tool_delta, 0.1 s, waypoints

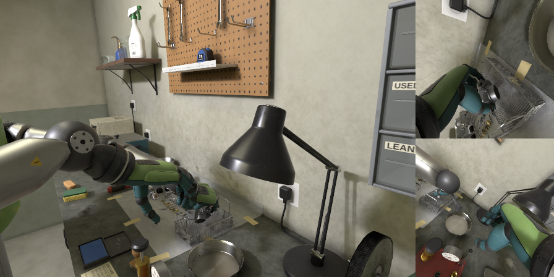R -88 244 445, 19 97 17, 77 -25 59, 45, tips 15 16 124, 21 76 126, 4 77 125, -13 77 121, -27 80 109. L -38 437 759, -22 85 48, -92 -2 -39, 39, tips 16 -10 125, 15 -83 125, 7 -45 63, -10 -42 56, -22 -42 51. Camera 496, -1 23 97, 100 4 0

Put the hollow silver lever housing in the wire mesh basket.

R501500500500500500500t500500500i500500500m500500500l500501500 L510500518500500500485t500482498i501516499m500500500r500500501l501500500
